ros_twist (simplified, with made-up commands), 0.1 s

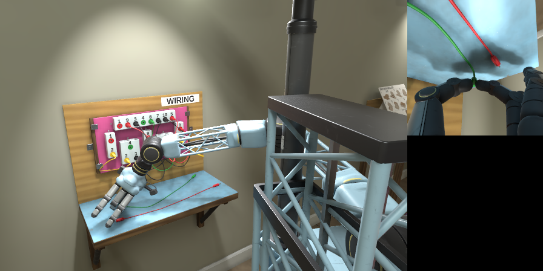R -563 617 781, -56 11 -82, -31 -95 8, 5, tips 0 -17 158, 30 108 170, 0 11 160, -30 109 170. Base. Camera -369 -365 1342, 15 95 -29, 99 -16 -1

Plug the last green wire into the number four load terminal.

twist: {linear: {x: 0.014, y: -0.023, z: 0.008}, angular: {x: 0.00, y: 0.00, z: 0.00}}
gripper: {position: 0.000}
thumb: {thumb_x: 0.000, thumb_y: 0.000, thumb_z: 0.000}
index: {index_x: 0.000, index_y: -0.025, index_z: 0.016}
middle: {middle_x: 0.000, middle_y: -0.010, middle_z: -0.005}
ring: {ring_x: 0.000, ring_y: -0.014, ring_z: 0.006}
cmd_vel: {linear: {x: 0.000, y: 0.000}, angular: {z: 0.00}}
